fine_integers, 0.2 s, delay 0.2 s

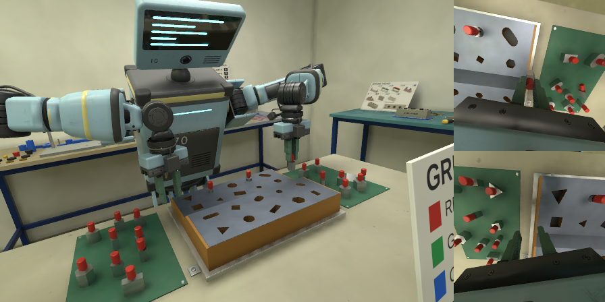R 394 -155 106, 0 1 -100, -28 96 0, 34. L 397 261 120, 0 1 -100, 7 100 1, 15. Base. Camera 945 -258 378, -85 43 -29, 47 88 -7
39389,-15479,10573,-4450,31064,78,3413,39687,26118,12039,-1025,-31382,-183,1524,0,0,0

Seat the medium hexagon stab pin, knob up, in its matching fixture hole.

41387,-23664,8736,-5311,30952,37,3413,38857,21605,10629,-2864,-31283,-77,1104,-20,-15,2
